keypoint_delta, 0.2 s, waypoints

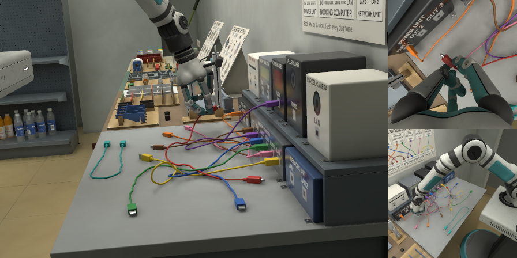R 19 299 1522, 33 94 2, -94 33 -6, 29, tips 0 28 99, 12 -4 148, 12 16 147, -12 16 146, -13 -3 149. Base. Camera 379, -2 23 97, 100 7 0

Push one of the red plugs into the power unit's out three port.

R530537481495503501494501500t500500501i488501494m500501500r499500501l512501494 B500500500
